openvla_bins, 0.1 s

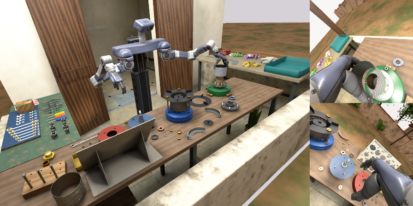R -250 -95 1275, 9 88 47, 61 32 -72, 84, tips 15 -3 124, 24 96 126, 6 97 125, -10 40 66, -21 40 59. L 622 -336 1624, 8 88 47, -99 10 -1, 96, tips 16 18 120, 21 -105 124, 4 -99 126, -12 -97 122, -27 -96 107. Base. Camera 782, -9 -88 -47

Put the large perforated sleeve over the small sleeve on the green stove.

128 128 128 128 128 128 225 128 128 128 128 128 128 128 128 128 128 128 128 128 128 128 129 135 134 127 128 128 240 128 128 128 128 128 128 128 128 128 128 128 128 128 128 128 128 128 128
